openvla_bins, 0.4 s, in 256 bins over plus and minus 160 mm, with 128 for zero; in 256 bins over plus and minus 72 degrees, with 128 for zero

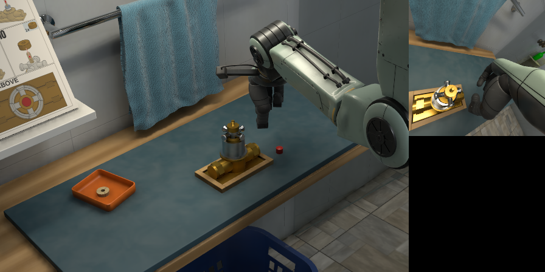R 124 -34 1355, 6 85 52, 4 -53 85, 12, tips 22 34 129, 23 79 131, 8 52 90, -13 49 80. Camera 814, -6 -85 -53

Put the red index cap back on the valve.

144 138 147 126 101 111 29 128 128 128 128 128 128 128 128 128 128 128 128
